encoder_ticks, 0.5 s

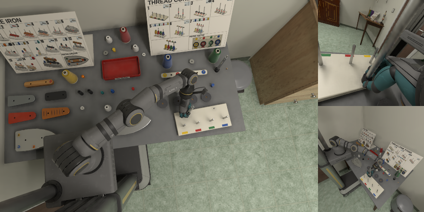R joints 55 90 -27 24 -3 97 166, 202 -484 35, -24 -29 -93, -76 65 0, 16, tips 11 23 104, 21 52 105, 4 52 105. Torso joints 596. Base. Camera 48 -312 1095, 19 -3 -98, -15 -99 0
2669,3069,1738,2321,2014,3149,3937,16,11,23,104,21,52,105,4,52,105,596,0,0,2048

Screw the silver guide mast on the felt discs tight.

2668,3068,1738,2325,2013,3147,3937,17,10,22,104,21,53,105,4,53,105,595,0,0,2048
